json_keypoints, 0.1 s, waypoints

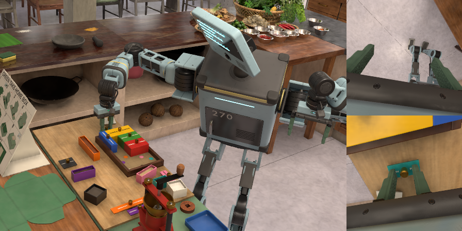R 250 -554 835, -1 -1 -100, 82 -57 0, 30. L 355 306 1104, 1 0 -100, 0 -100 0, 110. Base. Camera 1802 228 1875, -84 -25 -48, -33 94 9
{"right": {"points": [250.8, -552.5, 954.7, 229.1, -539.7, 834.7, 270.4, -568.5, 834.7]}, "left": {"points": [354.0, 306.0, 1224.0, 355.2, 240.7, 1104.2, 355.0, 370.7, 1103.9]}, "base": [0.0, 0.0, 0.000]}

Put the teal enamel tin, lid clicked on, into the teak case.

{"right": {"points": [250.7, -552.7, 954.7, 241.2, -548.5, 834.7, 257.8, -560.2, 834.7]}, "left": {"points": [356.1, 305.1, 1223.5, 356.0, 240.1, 1103.6, 355.9, 370.1, 1103.5]}}
